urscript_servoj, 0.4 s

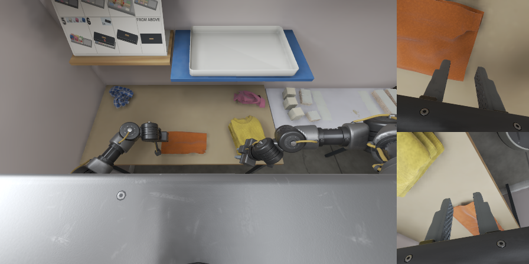R joints 51 47 -104 122 -34 -49 65, 341 -195 911, 26 26 -93, -93 34 -16, 30. L joints 12 21 -31 90 -52 -69 84, 449 210 826, 25 0 -97, -1 100 0, 36. Torso joints 942. Base. Head 0 64. Camera 112 0 1617, 44 0 -90, 0 -100 0
servoj([0.8929, 0.8143, -1.8167, 2.1364, -0.5941, -0.8637, 1.1296]) # right
rq_move(186) # right
servoj([0.2179, 0.3697, -0.5468, 1.5640, -0.9119, -1.1983, 1.4710]) # left
rq_move(172) # left
set_torso([0.942])
set_base([0.000, 0.000, 0.0000])
set_head([0.0011, 1.1160])

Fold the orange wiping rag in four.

servoj([0.8933, 0.8118, -1.8169, 2.1354, -0.5958, -0.8648, 1.1309]) # right
servoj([0.2390, 0.3900, -0.6366, 1.4691, -0.7456, -1.0837, 1.3920]) # left
set_base([0.000, 0.000, 0.0002])
set_head([0.0011, 1.1148])
